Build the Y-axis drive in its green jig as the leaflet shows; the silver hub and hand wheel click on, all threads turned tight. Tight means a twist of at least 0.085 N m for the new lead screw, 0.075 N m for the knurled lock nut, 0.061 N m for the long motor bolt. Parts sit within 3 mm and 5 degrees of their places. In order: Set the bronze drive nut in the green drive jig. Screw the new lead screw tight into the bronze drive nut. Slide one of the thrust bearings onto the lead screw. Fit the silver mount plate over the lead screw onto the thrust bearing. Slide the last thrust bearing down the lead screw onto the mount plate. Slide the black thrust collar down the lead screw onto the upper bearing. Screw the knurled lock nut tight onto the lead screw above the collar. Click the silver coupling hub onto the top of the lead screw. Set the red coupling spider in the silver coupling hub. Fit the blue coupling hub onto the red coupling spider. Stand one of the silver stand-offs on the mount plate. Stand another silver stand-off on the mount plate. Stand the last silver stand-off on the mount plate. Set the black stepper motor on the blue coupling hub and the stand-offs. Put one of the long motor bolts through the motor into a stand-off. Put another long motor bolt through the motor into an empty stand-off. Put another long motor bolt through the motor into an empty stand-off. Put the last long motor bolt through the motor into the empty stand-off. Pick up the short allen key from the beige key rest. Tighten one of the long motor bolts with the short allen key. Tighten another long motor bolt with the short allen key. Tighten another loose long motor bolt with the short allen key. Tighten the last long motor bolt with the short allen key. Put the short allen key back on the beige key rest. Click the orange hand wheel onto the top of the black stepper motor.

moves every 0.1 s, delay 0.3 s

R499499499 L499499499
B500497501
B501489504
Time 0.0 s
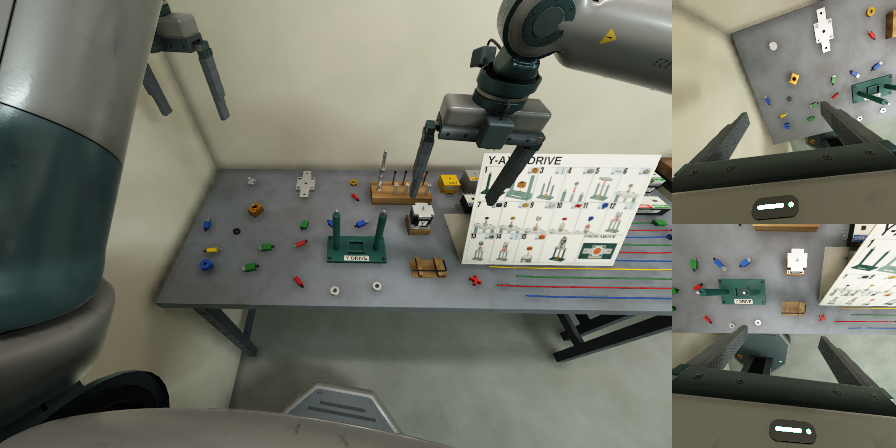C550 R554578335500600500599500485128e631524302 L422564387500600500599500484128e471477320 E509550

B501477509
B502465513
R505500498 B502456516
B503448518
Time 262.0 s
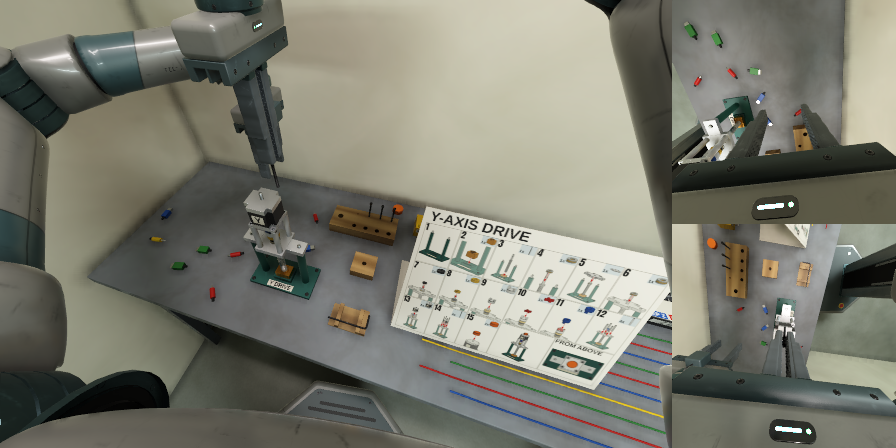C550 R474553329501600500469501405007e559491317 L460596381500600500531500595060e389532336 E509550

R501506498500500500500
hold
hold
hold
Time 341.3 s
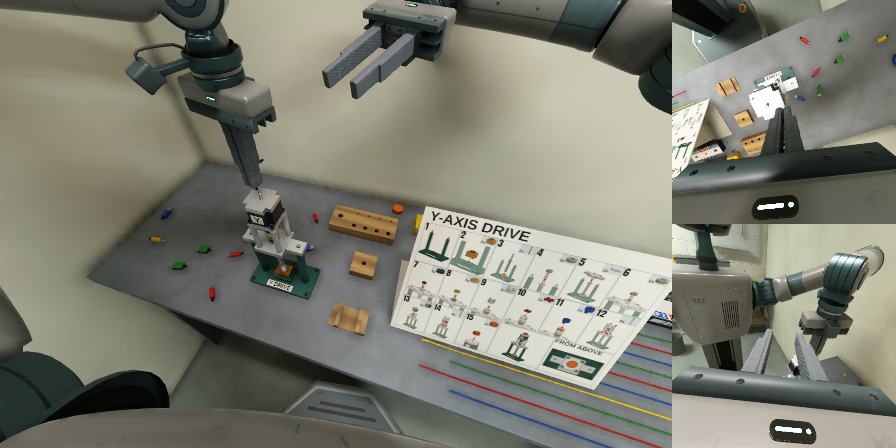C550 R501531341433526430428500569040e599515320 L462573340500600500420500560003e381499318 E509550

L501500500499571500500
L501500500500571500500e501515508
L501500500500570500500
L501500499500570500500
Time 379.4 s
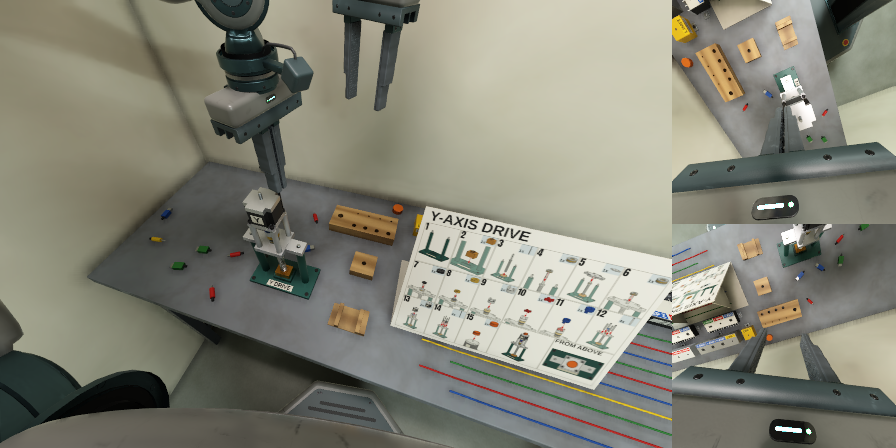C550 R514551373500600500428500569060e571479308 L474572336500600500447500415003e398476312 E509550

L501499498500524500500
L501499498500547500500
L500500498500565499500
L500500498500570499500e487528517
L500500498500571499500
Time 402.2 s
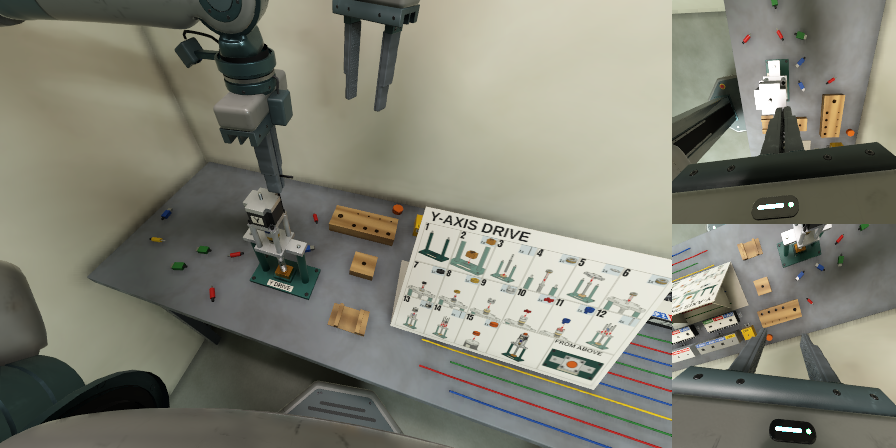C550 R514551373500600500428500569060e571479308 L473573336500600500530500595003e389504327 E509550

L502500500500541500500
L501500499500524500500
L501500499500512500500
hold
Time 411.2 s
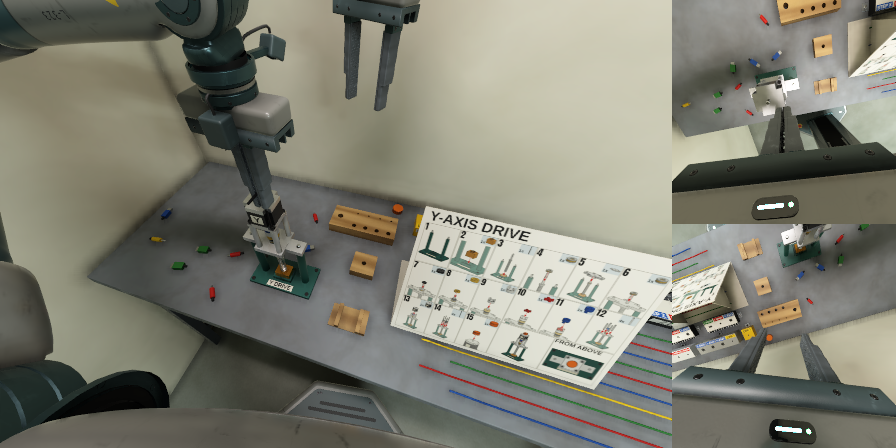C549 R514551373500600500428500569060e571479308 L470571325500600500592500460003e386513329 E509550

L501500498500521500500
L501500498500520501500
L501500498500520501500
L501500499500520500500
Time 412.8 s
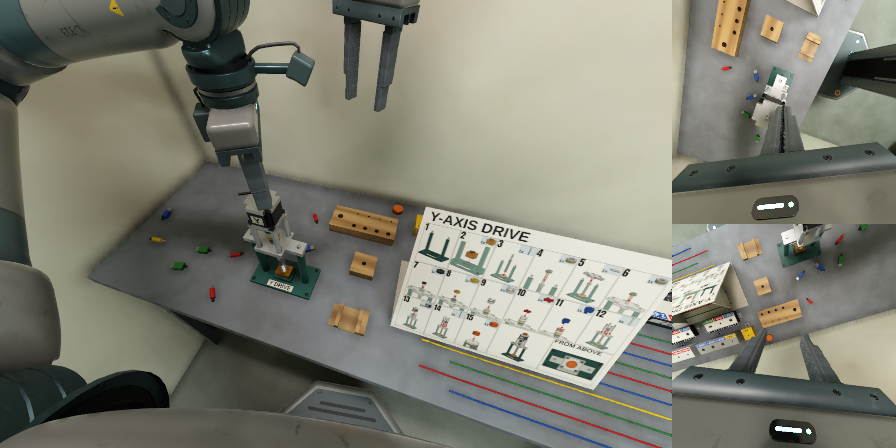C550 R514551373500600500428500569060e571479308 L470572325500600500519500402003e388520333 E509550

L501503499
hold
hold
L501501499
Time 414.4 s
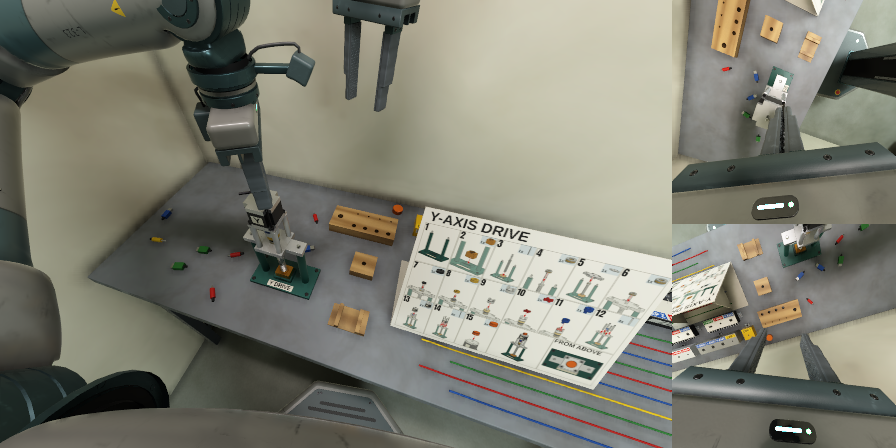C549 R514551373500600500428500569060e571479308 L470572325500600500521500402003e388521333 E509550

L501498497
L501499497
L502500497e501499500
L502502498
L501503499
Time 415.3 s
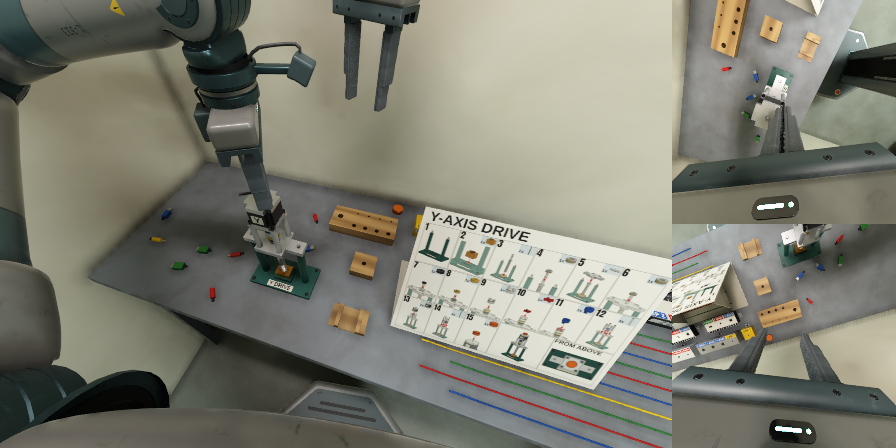C549 R514551373500600500428500569060e571479308 L471572324500600500521500402003e388520333 E509550

L501465499e502481495
L501451498e505473493
L501453498500496501500e504473493
L501466498500490501500
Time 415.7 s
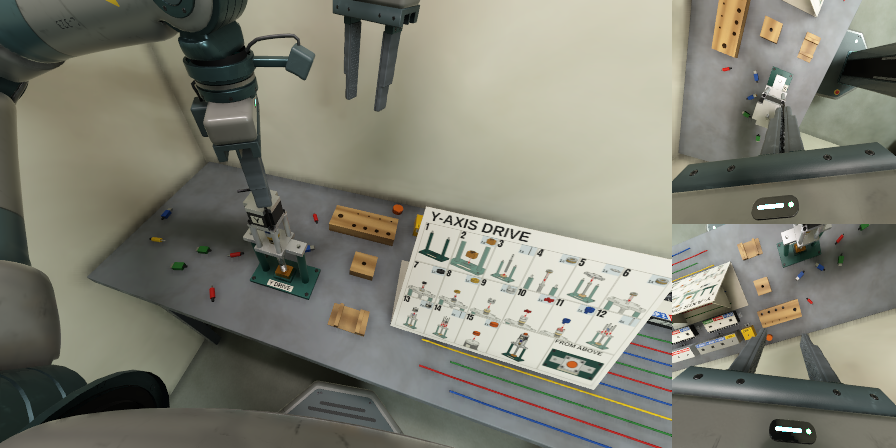C550 R514551373500600499428500569060e571479308 L471569324500600500521500402003e388519332 E509550

L501481499500473501500
L500490500500456500500e497483490
L500494500500442500500e494480487
L500495499500435500500e494479485
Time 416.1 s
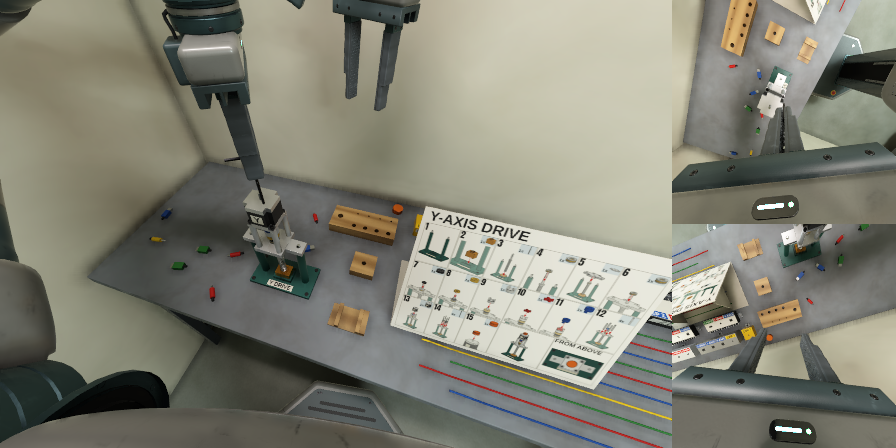C549 R514551373500600500428500569060e571479308 L470555324500600500525500403003e389510330 E509550

L501495498501432500500e495478485
L501496499501431500500e495479485
L500496499500431500500e496479485
L500497499500431500500e496480485
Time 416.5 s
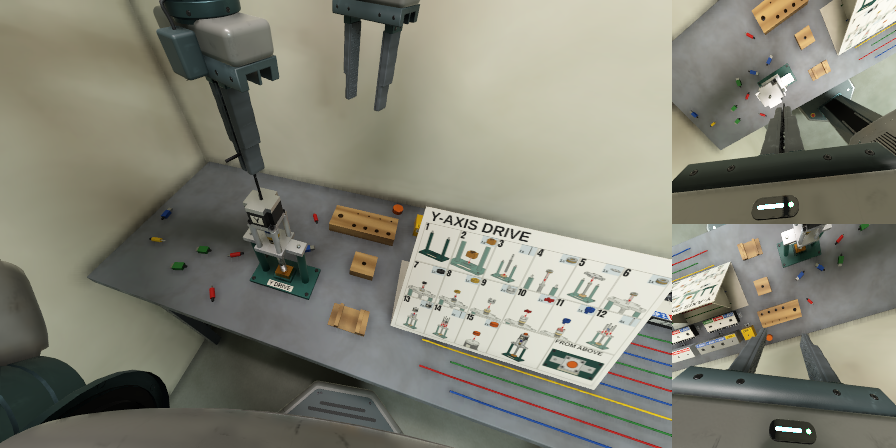C550 R514551373500600499428500569060e571479308 L470552325500600500582500443003e388503326 E509550

L500498499500434500500
L500499499501440500500e499483486
L501504499501456500500
L501511499500474500500
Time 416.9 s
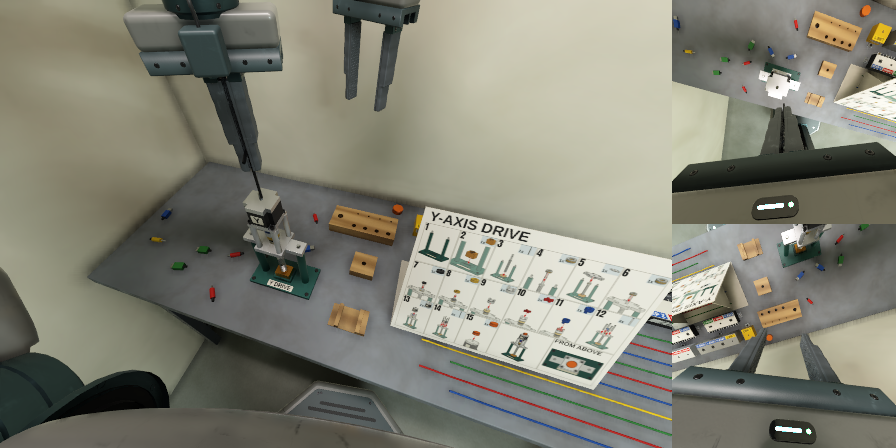C550 R514551373500600499428500569060e571479308 L470552325500600500598500522003e387495320 E509550

L500527499500488500500
L500541499e498517511
L500542499e499517511
L501533498
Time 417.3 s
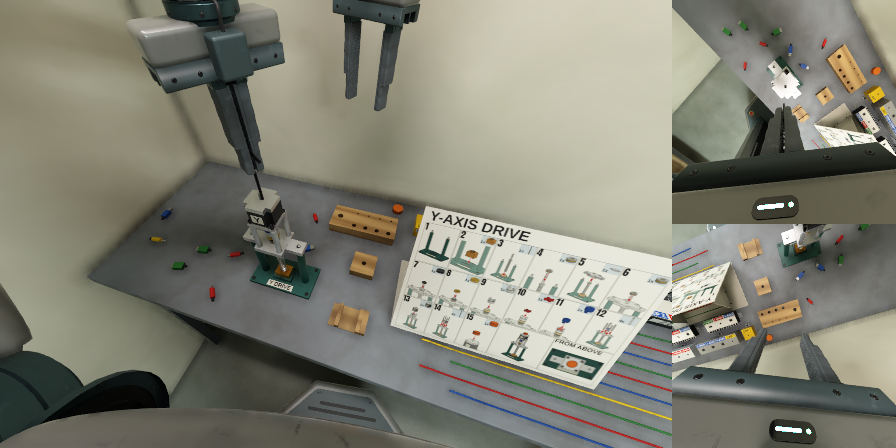C549 R514551373500600500428500569060e571479308 L470554325500600500576500565003e386491317 E509550

L502520498
L502511498
hold
hold
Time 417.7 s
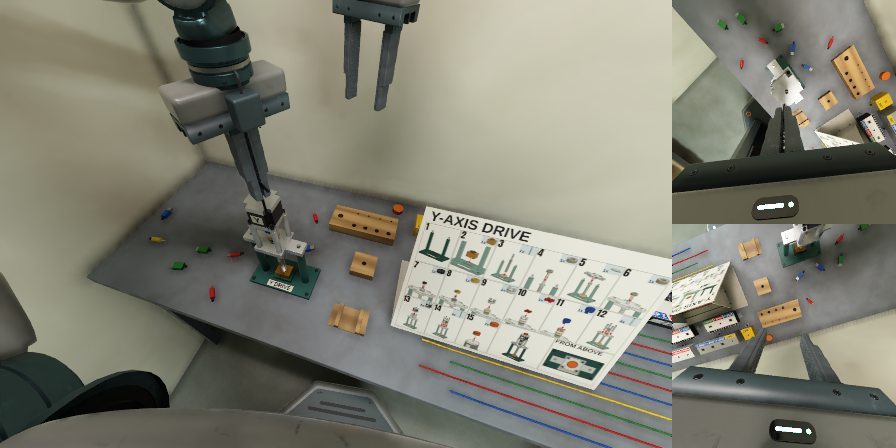C550 R514551373500600499428500569060e571479308 L470566325500600500574500567003e386496320 E509550

hold
hold
L500502499
L501504499
L501504499
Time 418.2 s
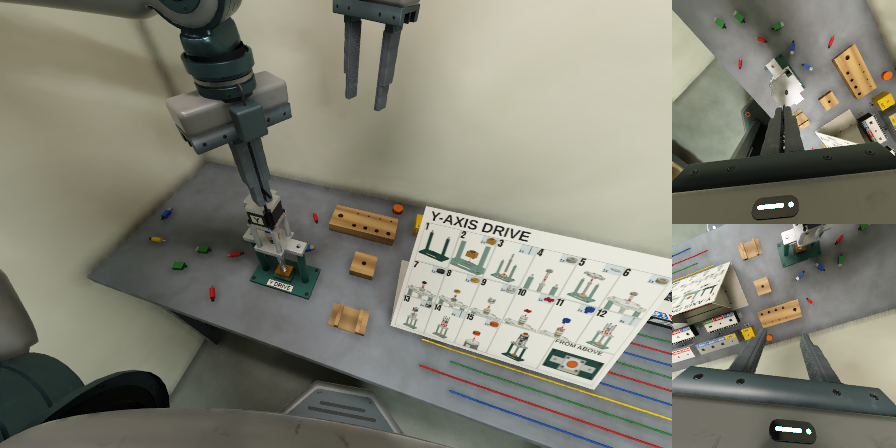C550 R514551373500600500428500569060e571479308 L470569325500600500574500567003e386497321 E509550

L501502499
L501501499
L501502499
L501503499
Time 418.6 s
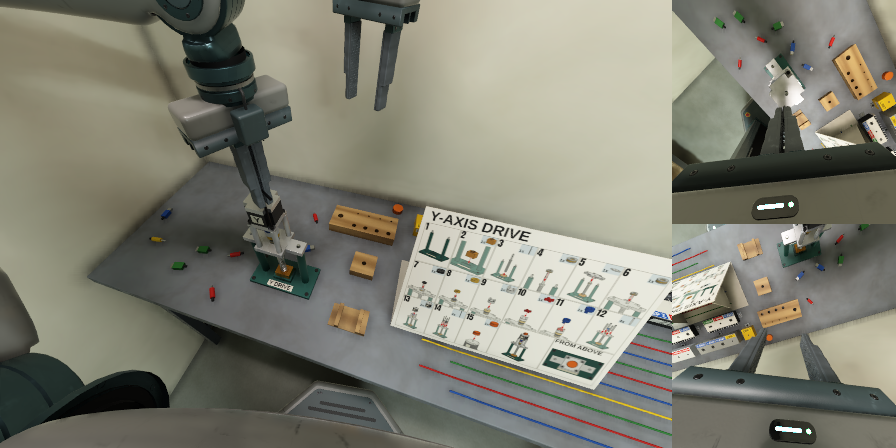C550 R514551373500600500428500569060e571479308 L470571325500600500574500567003e386498321 E509550

L501503498
hold
hold
L501503499
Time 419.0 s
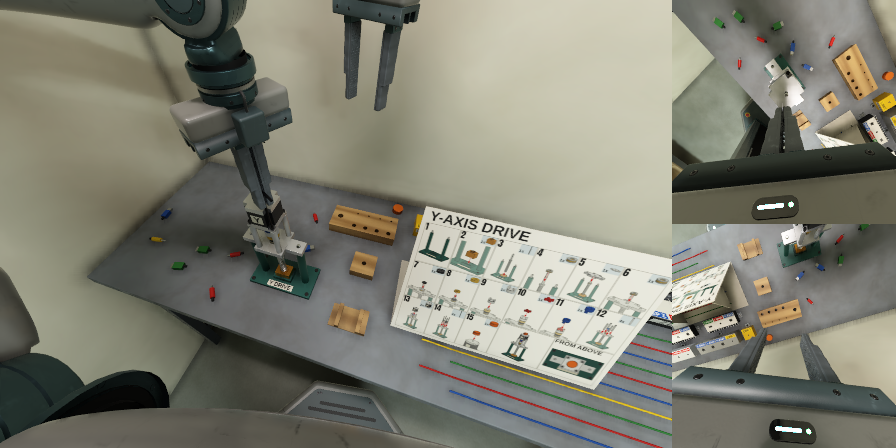C549 R514551373500600500428500569060e571479308 L470571325500600500574500567003e386498321 E509550

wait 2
L501501499500507500500
L501500499500514500500
L501500499500519500500
L501500499500520500500e500505503
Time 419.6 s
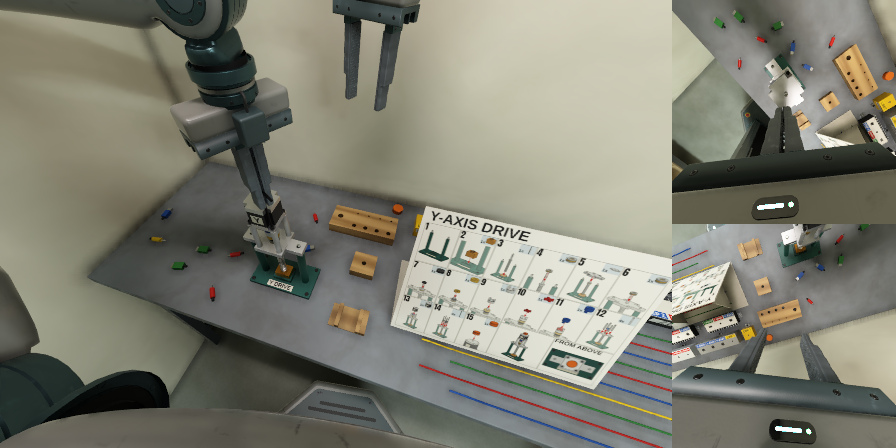C549 R514551373500600500428500569060e571479308 L470571325500600500574500567003e386498322 E509550

L501500498500520500500
L501500498500520500500
L501500498500521500500
L501500499500521500500
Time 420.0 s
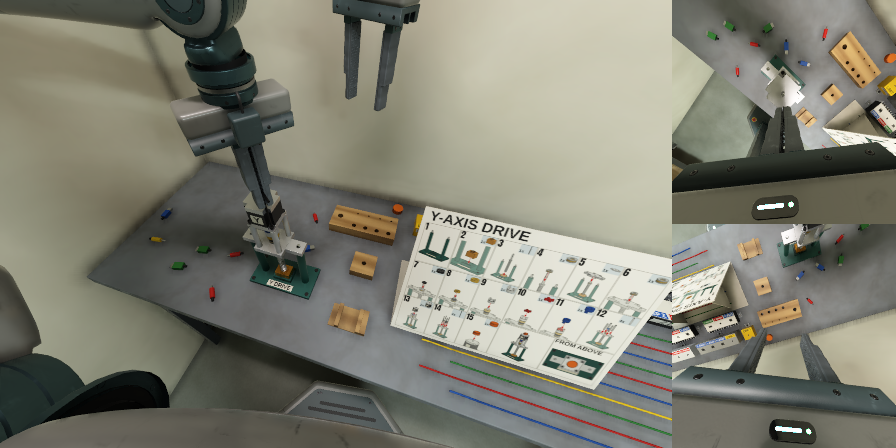C550 R514551373500600500428500569060e571479308 L470571325500600500586500552003e385500322 E509550

L501500499500521500500
L501500499500520500500e501506504
L501500498500520500500
L501500498500520501500
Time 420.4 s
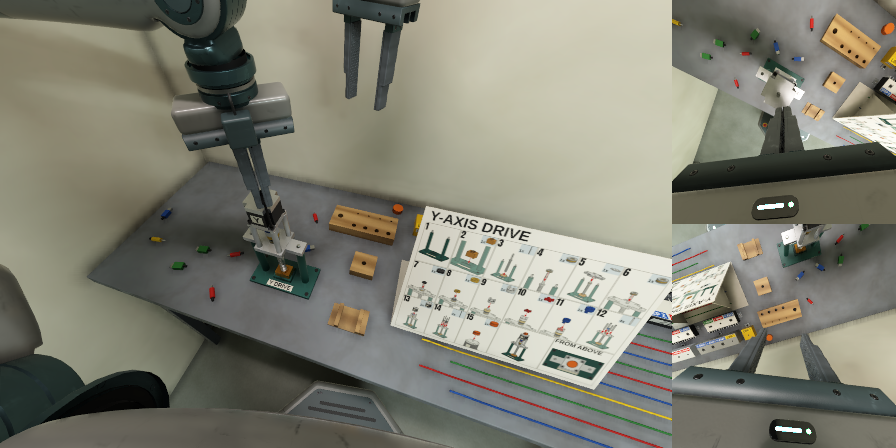C550 R514551373500600500428500569060e571479308 L470571325500600500595500530003e385502323 E509550

L501500498500521501500
L501500499500521500500
L501500499500521500500
L501500498500520500500e500506503
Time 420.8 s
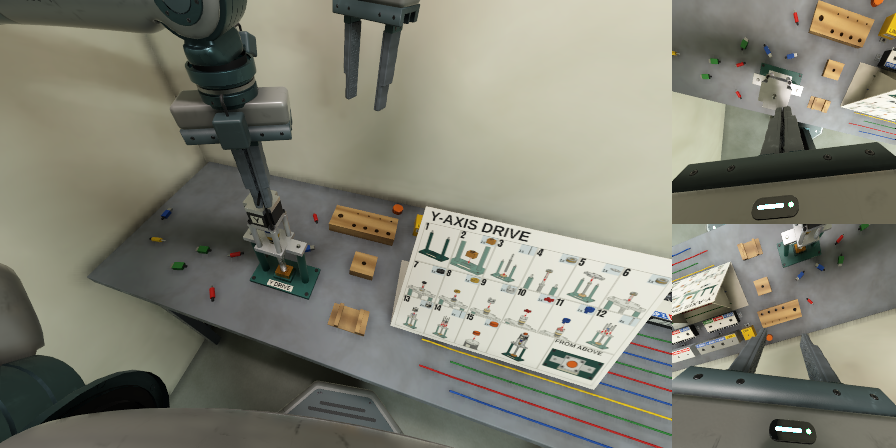C550 R514551373500600500428500569060e571479308 L470571325500600500600500509003e385504324 E509550

L501500498500520500500
L501500498500519500500
L501501498499511500500
L501502498499502500500
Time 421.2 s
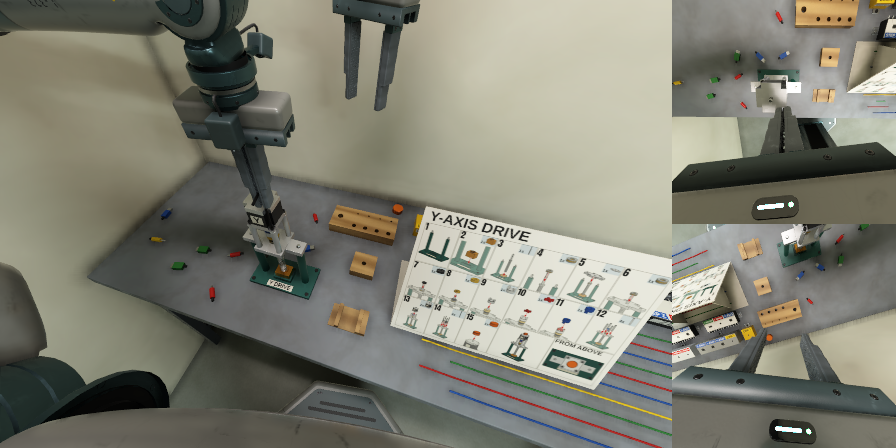C550 R514551373500600500428500569060e571479308 L470571325500600500598500481003e386506326 E509550

L501502498500497500500
hold
hold
L501502499
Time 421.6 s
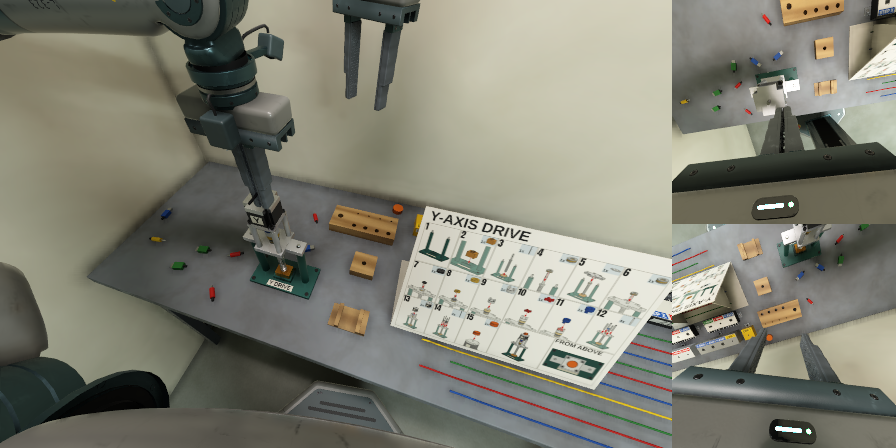C550 R514551373500600500428500569060e571479308 L470571325500600500594500466003e386507326 E509550

hold
hold
L501500499
L501498498
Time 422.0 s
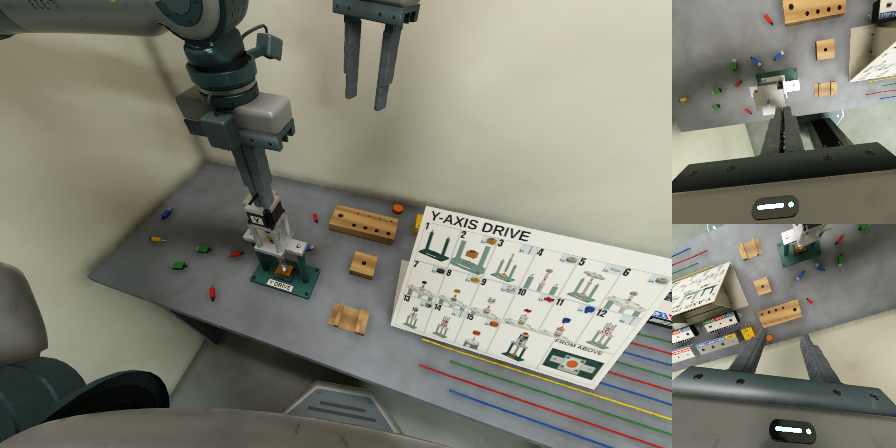C549 R514551373500600500428500569060e571479308 L470571325500600500595500469003e386507326 E509550

hold
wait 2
L501500498
L502501499
L501503499
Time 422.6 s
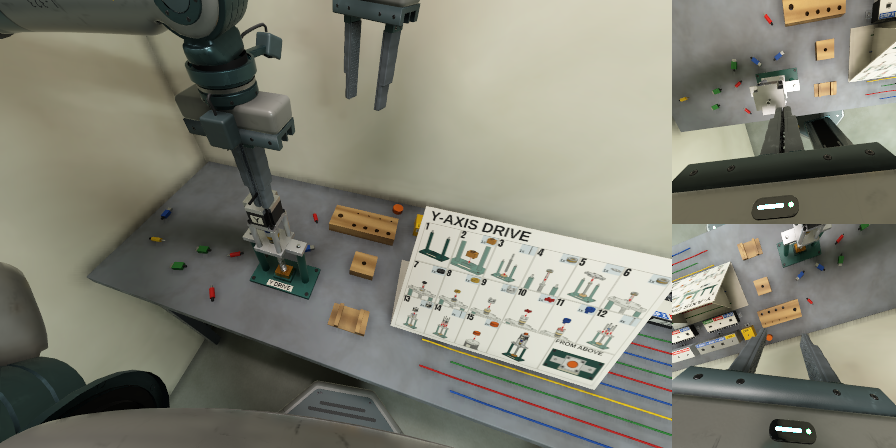C550 R514551373500600499428500569060e571479308 L470571325500600500595500469003e386507326 E509550

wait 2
L501501499
L501499499
L501498500
L500498500
L500499500
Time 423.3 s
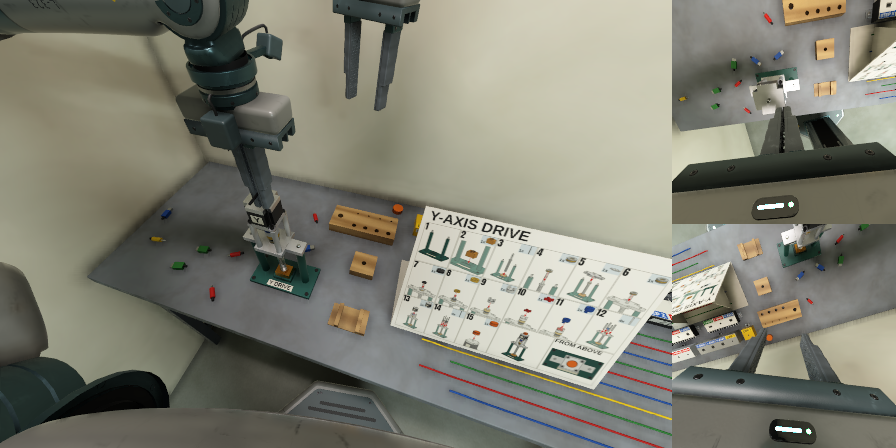C549 R514551373500600500428500569060e571479308 L470571325500600500595500469003e386507327 E509550

L500500499
L501502499e502500501
L501503499e501500501
hold
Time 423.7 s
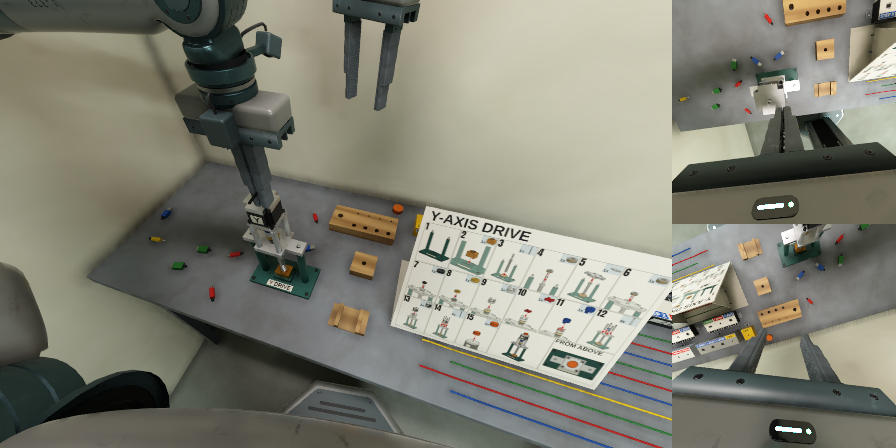C550 R514551373500600499428500569060e571479308 L470571325500600500595500469003e386507326 E509550

hold
hold
hold
hold
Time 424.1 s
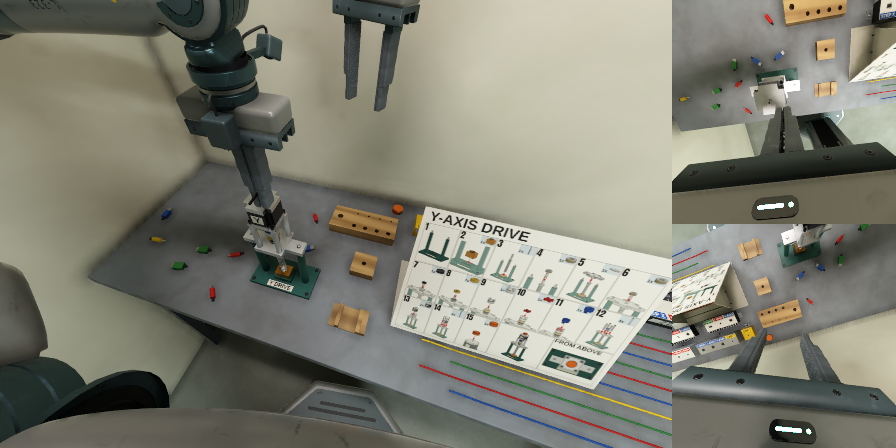C549 R514551373500600500428500569060e571479308 L470572326500600500595500469003e386507326 E509550

L501502498500507500500
L501501498500514500500
L501500498500519500500
L501500499500520500500
L501500499500520500500
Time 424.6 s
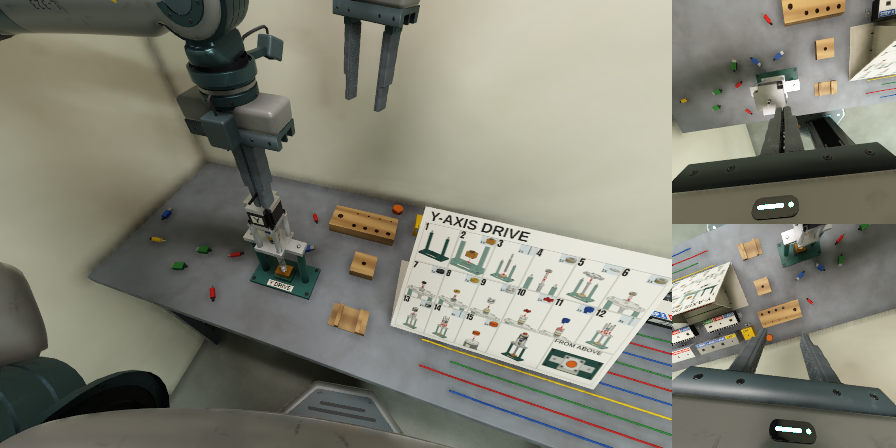C549 R514551373500600500428500569060e571479308 L470572326500600500594500465003e386507326 E509550

L501500499500520500500e501506503
L501500498500521500500
L502500498500521500500
L502500498500521500500
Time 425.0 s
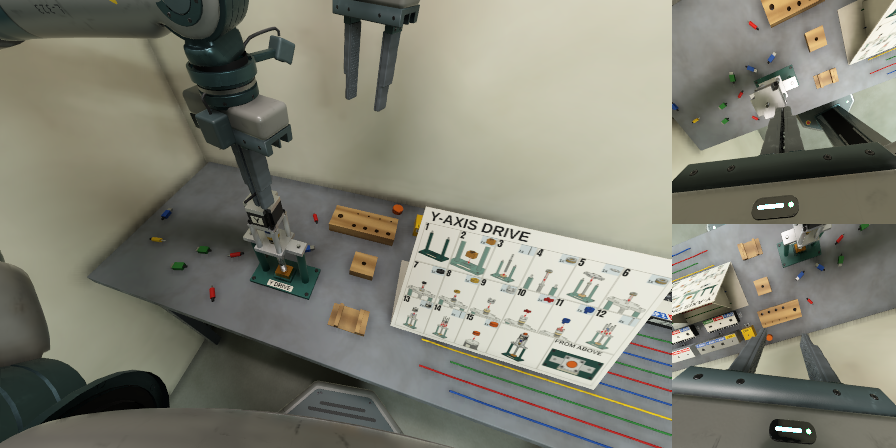C550 R514551373500600500428500569060e571479308 L470572325500600500583500444003e386509327 E509550

L502500499500520500500
L501500499500520500500e501506503
L501500499500520500500
L501500498500521500500
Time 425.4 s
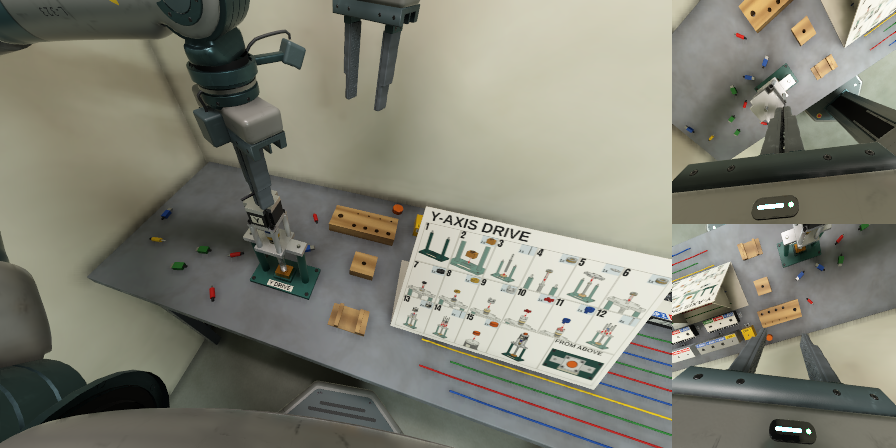C550 R514551373500600500428500569060e571479308 L470571325500600500567500426003e386511328 E509550

L501500498500521500500
L501500498500520500500
L501500499500520500500e501504502
L501500498500520500500
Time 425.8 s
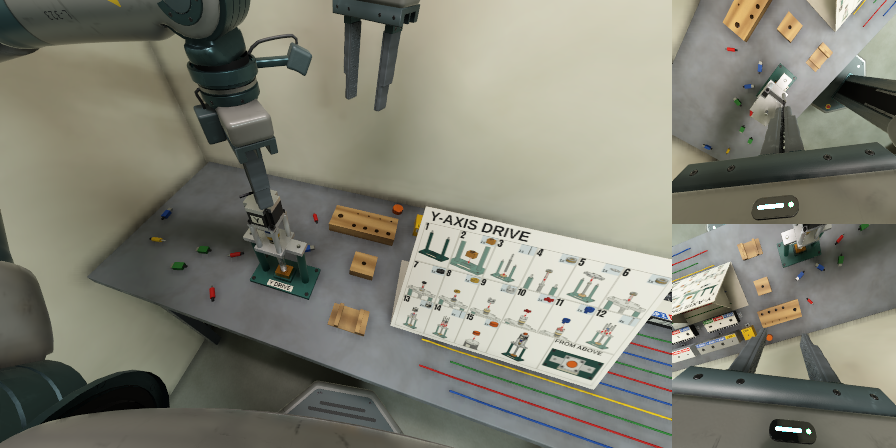C549 R514551373500600500428500569060e571479308 L470571325500600500547500412003e387513329 E509550

L501500498500519500500
L501501499501511500500
L501502499500502500500
L501503499500497500500
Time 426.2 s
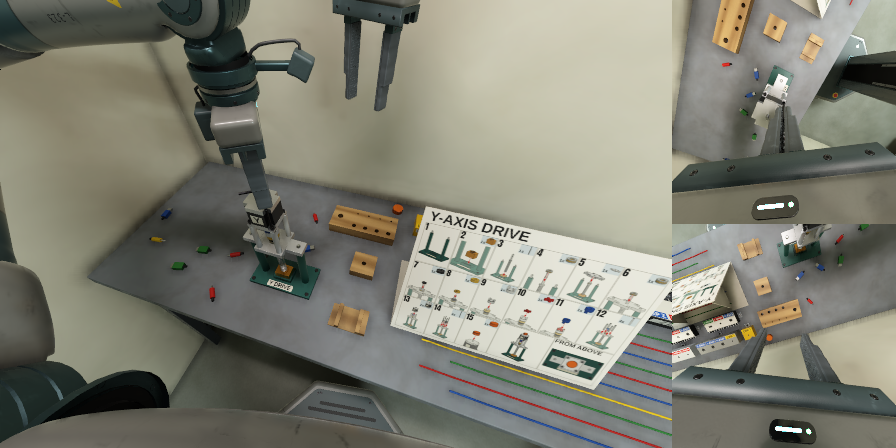C550 R514551373500600500428500569060e571479308 L470571325500600500524500403003e387514330 E509550

hold
hold
hold
L501500499
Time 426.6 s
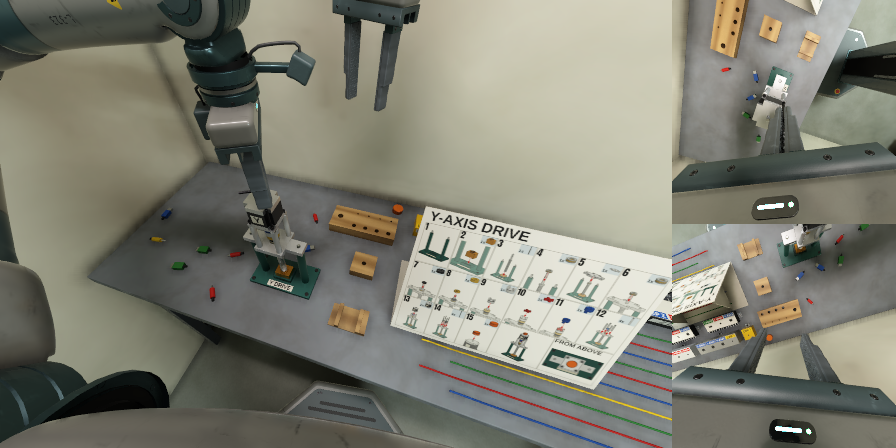C549 R514551373500600500428500569060e571479308 L470572325500600500520500402003e387515330 E509550

L501499499
L502498499
hold
L502499498
L502500498
L501502498
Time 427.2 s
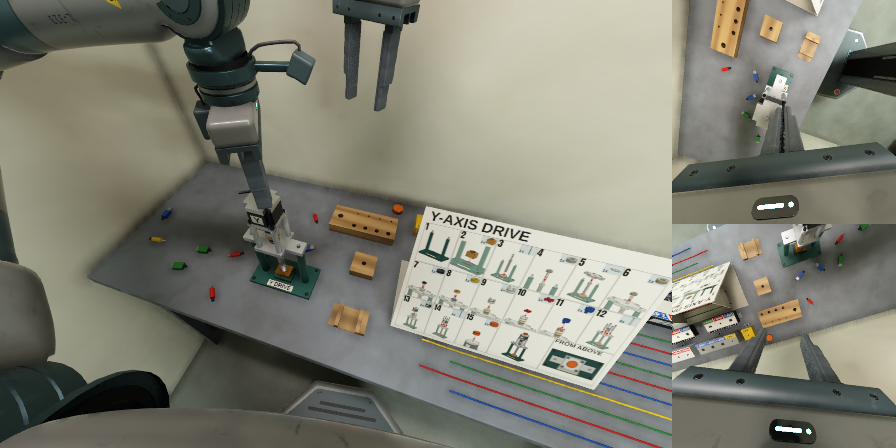C550 R514551373500600499428500569060e571479308 L470571325500600499520499402003e387515330 E509550

L501503499
hold
hold
L501501499
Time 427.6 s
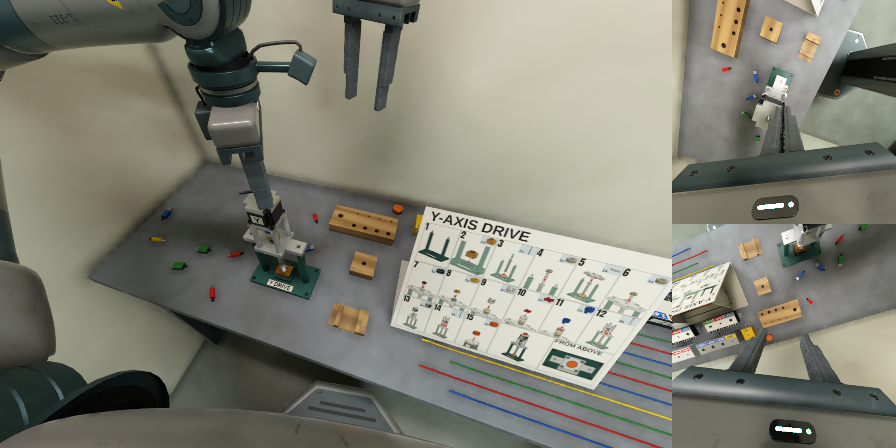C550 R514551373500600500428500569060e571479308 L471571325500600500521500402003e387515330 E509550

L501499499
L500498499
L499498498
L499499498
L500500498
L501502498
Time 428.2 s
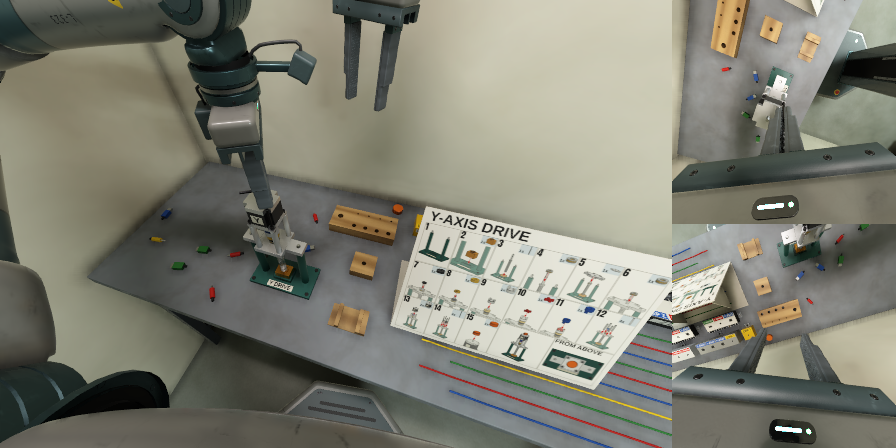C550 R514551373500600499428500569060e571479308 L471571325500600500521499402003e387515330 E509550

L501503499
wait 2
L501501499
L501499499500496500500
L501498499500477500500e499492496
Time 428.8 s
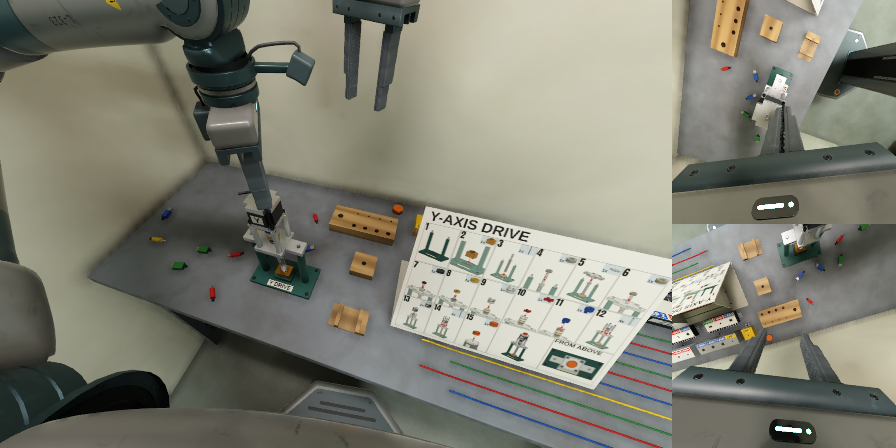C549 R514551373500600500428500569060e571479308 L470572325500600500521500402003e387515331 E509550

L501498499501455500500
L501498499501439501500e497482492
L500498499500432500500
L500499499500431500500e498483491
L500499500500430500500
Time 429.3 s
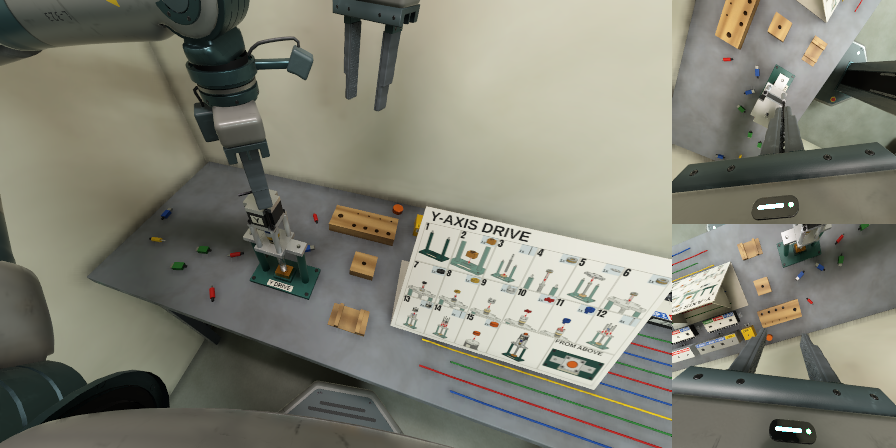C550 R514551373500600499428500569060e571479308 L470571325500600499535499406003e387513329 E509550

L500499499500430500500e499482490
L500499499500430500500
L500499499500430500500e500481489
L500499498500434500500
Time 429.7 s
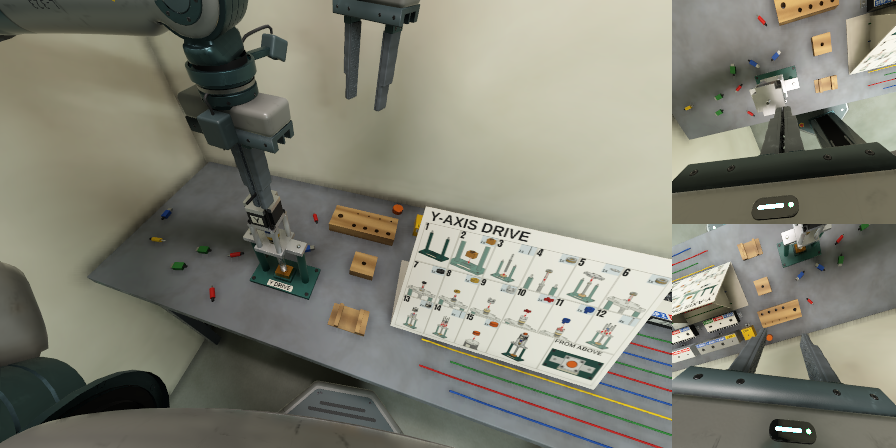C550 R514551373500600500428500569060e571479308 L470571325500600500595500469003e386507326 E509550

L500499498500453500500
L501500498
L501502499
L501503499
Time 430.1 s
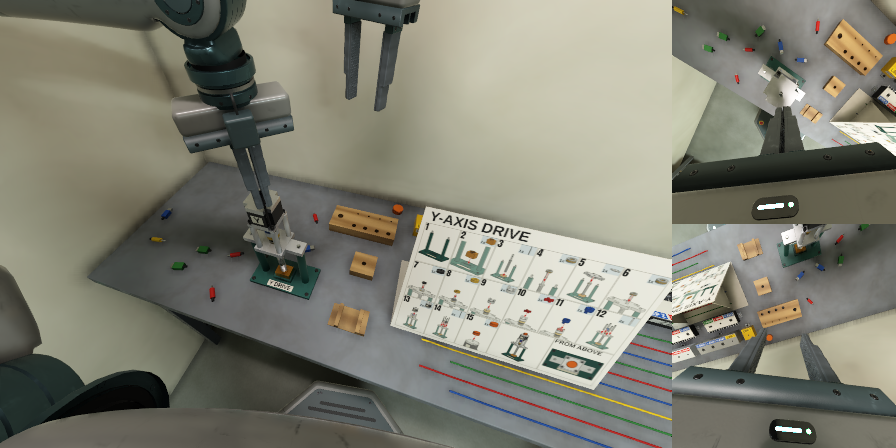C550 R514551373500600500428500569060e571479308 L470571325500600500587500549003e385500322 E509550

L501502499500506501500
L501501499501513500500
L501500499501519500500e501505503
L501500499500521500500
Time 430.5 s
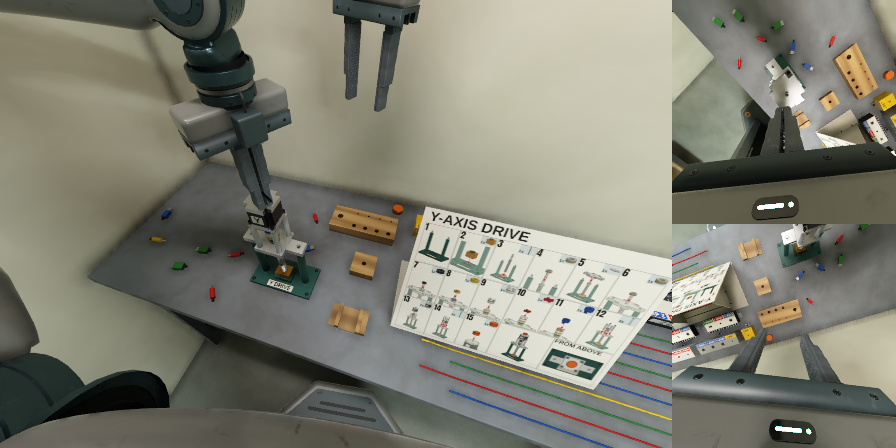C549 R514551373500600500428500569060e571479308 L470572325500600499575500567003e385499322 E509550

L501500499500521500500
L501500499500521500500
L501500499500521500500
L501500499500521500500e501506504
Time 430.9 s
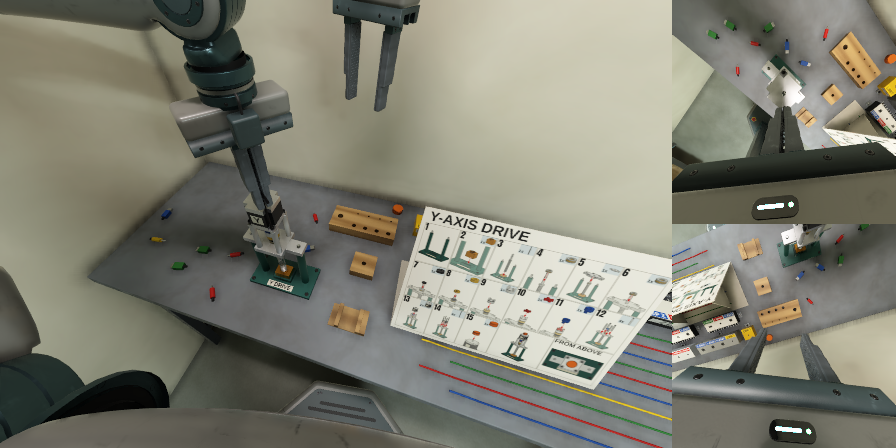C549 R514551373500600500428500569060e571479308 L470572325500600500585500552003e385500322 E509550

L501500499500521500500
L501500499501521500500
L501500499501521500500
L501500499501521500500
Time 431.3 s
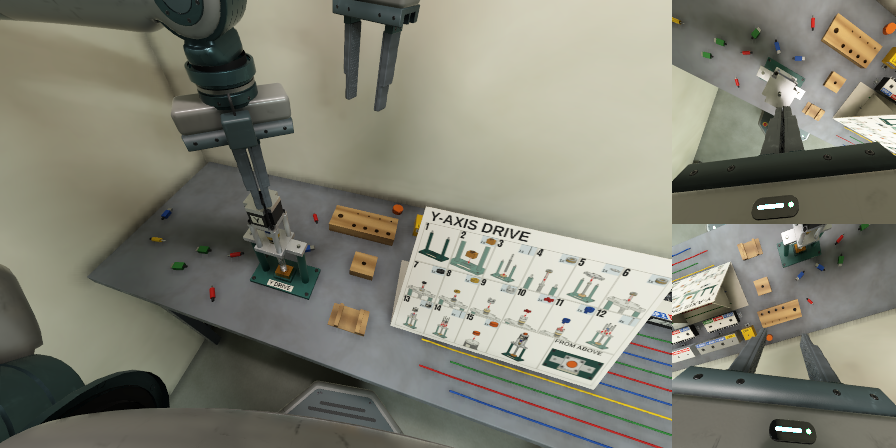C550 R514551373500600500428500569060e571479308 L470572325500600499595500530003e385502323 E509550

L502500499500521500500
L502500499500521500500e500505503
L502500499500521500500
L502500499500521500500
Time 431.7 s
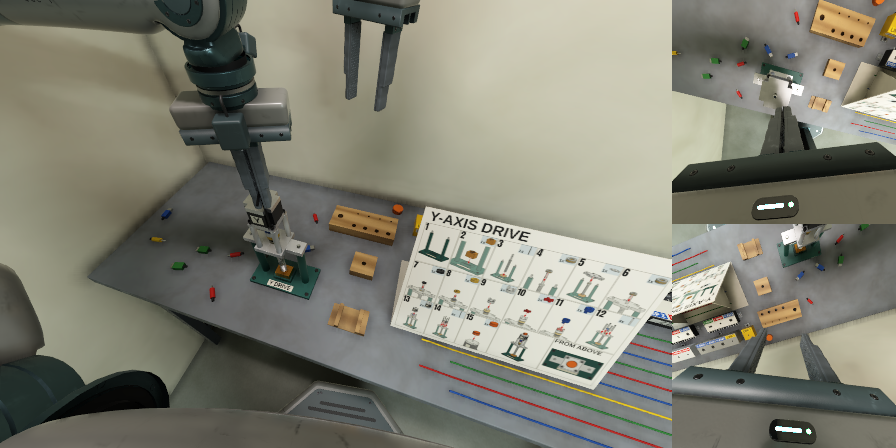C549 R514551373500600500428500569060e571479308 L470572325500600500600500506003e385504325 E509550

L501500499500521500500
L501500499500519500500
L501501499500511500500
L501503499501502500500
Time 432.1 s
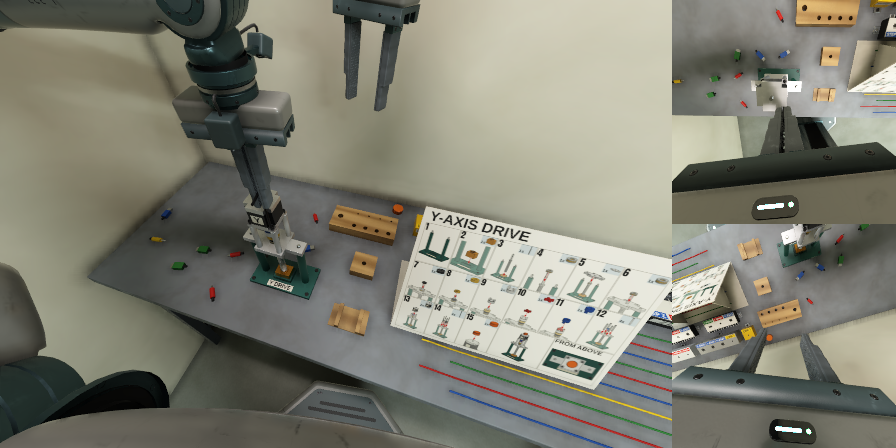C549 R514551373500600500428500569060e571479308 L470571325500600500598500481003e386505325 E509550

hold
L501503499500498500500
L501503499500499500500
hold
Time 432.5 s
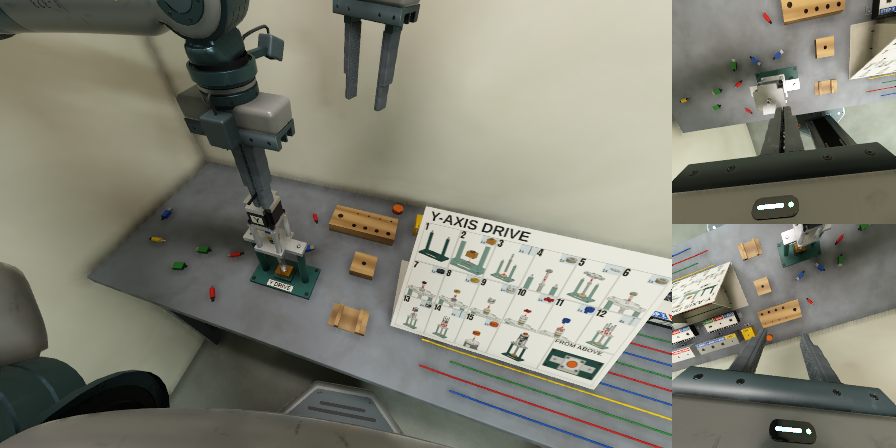C549 R514551373500600500428500569060e571479308 L470571325500600500594500467003e386507326 E509550

hold
hold
L501495499
L501486499
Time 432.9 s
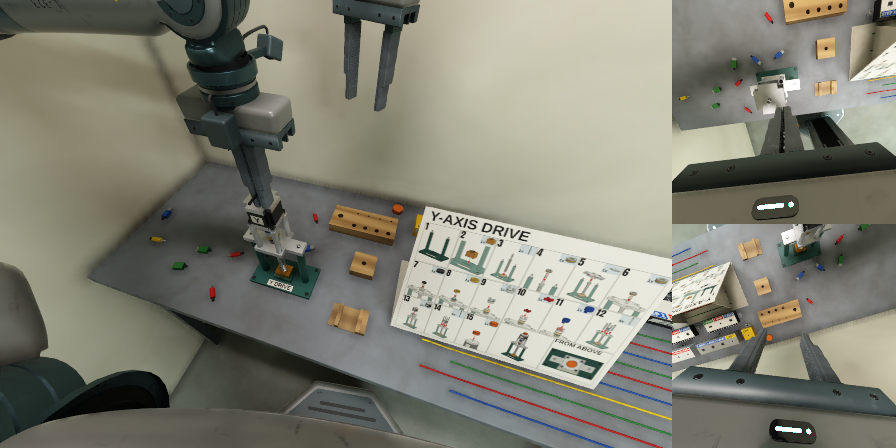C549 R514551373500600500428500569060e571479308 L470571325500600500595500469003e386507327 E509550

L501468499e500484492
L501454499e502478490
L502453498500499500500e502478490
L501462498500494500500e503483492
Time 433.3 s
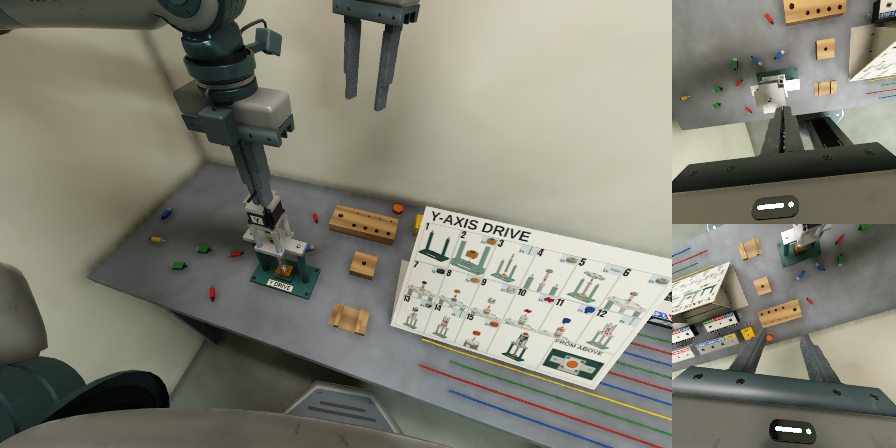C550 R514551373500600499428500569060e571479308 L470570325500600500595500469003e386506326 E509550

L501477499500480500500e502485492
L501487499500464500500e500484490
L501492499500449500500e500482488
L501493498500442500500e500480486
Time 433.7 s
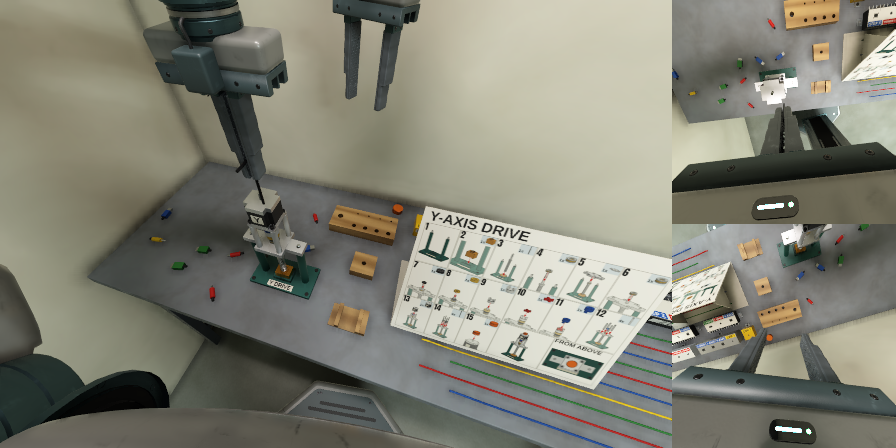C549 R514551373500600500428500569060e571479308 L470556325500600500596500471003e386499322 E509550

L500494498500443500500e500481485
L501497498501449500500
L500505499500464500500
L501515499500480500500
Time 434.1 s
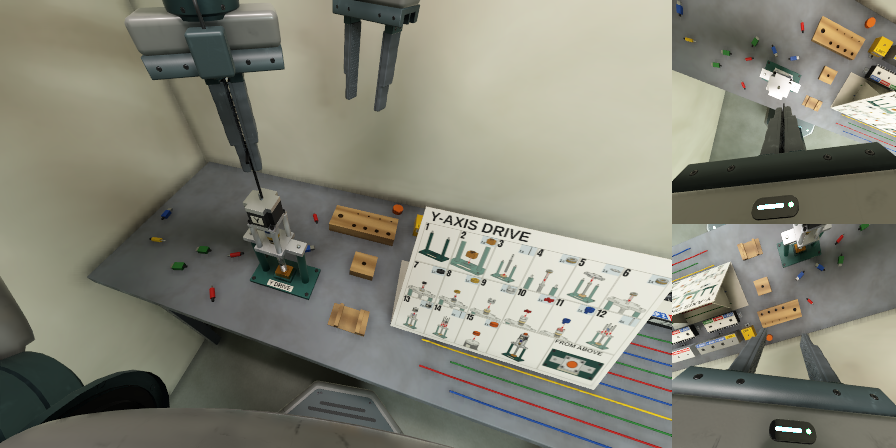C550 R514551373500600499428500569060e571479308 L470552325500600500595500531003e386493318 E509550

L500530499
L501541499e500515512
L501540499
L501531498
